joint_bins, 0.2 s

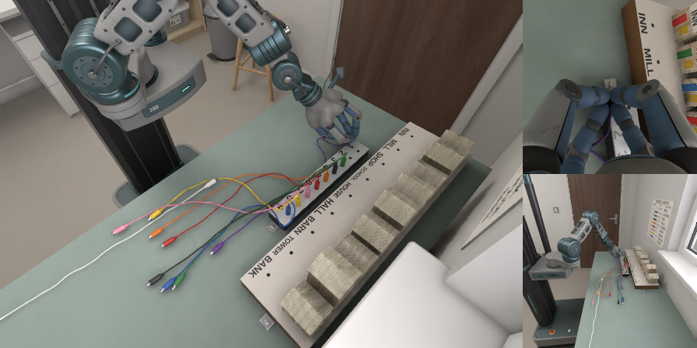R joints 33 -83 47 104 10 -12 99, 599 303 793, 55 39 -74, 62 -78 4, 9, tips 0 -13 156, 14 0 157, 0 14 156, -15 0 156. Torso joints 554. Camera 841 -270 1404, -43 41 -80, 74 68 -5

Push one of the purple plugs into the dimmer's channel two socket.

139 129 134 130 109 106 115 34 128 128 128 129 128 128 128 130 129 126 128 129 128
